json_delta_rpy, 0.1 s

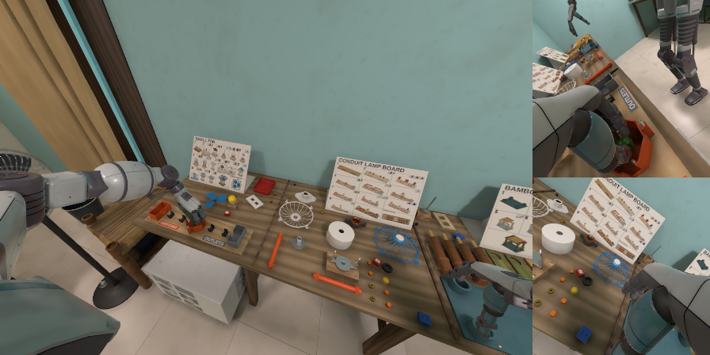R 494 -430 990, -7 0 -100, 100 0 -7, 119, tips 21 -14 152, 30 130 154, 6 130 154. L 556 558 856, 1 -1 -100, 7 100 -1, 13, tips 22 -41 153, 33 -74 154, 9 -73 154. Base. Camera 126 29 1552, 76 27 -60, 34 -94 0

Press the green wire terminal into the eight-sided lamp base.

{"left": {"position": {"x": 0.0, "y": -0.3, "z": -2.0}, "grip": 0.00}}
